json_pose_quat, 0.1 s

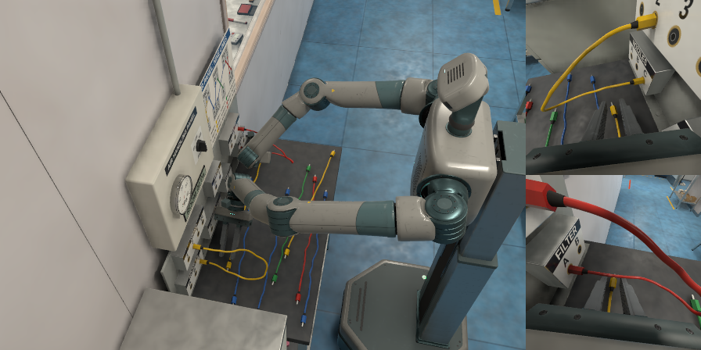R 717 -308 39, 2 -71 -71, -100 -4 1, 29. L 716 211 64, 4 71 -71, 100 -7 0, 30. Base. Camera 325 1038 1515, 18 -63 -75, -97 -23 -4
{"right": {"position": [0.717, -0.308, 0.039], "rotation": [0.267, 0.667, -0.639, 0.274], "gripper": 0.029}, "left": {"position": [0.716, 0.211, 0.064], "rotation": [0.263, -0.675, -0.631, -0.278], "gripper": 0.030}, "base": [0.000, 0.000, 0.000]}

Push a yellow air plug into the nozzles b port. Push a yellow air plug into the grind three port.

{"right": {"position": [0.717, -0.308, 0.031], "rotation": [0.267, 0.665, -0.641, 0.274]}, "left": {"position": [0.716, 0.211, 0.055], "rotation": [0.265, -0.671, -0.635, -0.277]}, "base": [0.000, 0.000, -0.001]}
